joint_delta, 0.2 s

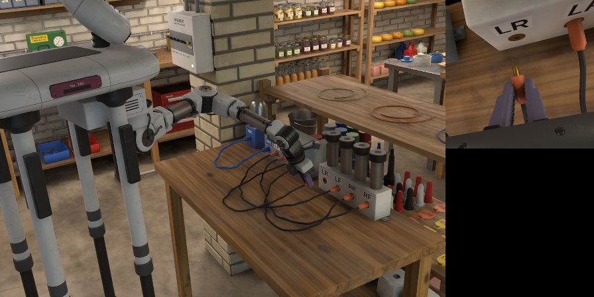R joints -17 95 105 101 -67 -68 -76, 765 -285 52, 41 -8 -91, -24 -97 -2, 15. Torso joints 646. Base. Camera -484 -1316 858, 59 71 -38, 75 -66 -6

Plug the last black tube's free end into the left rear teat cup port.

R506498499488498501507485 B500500500
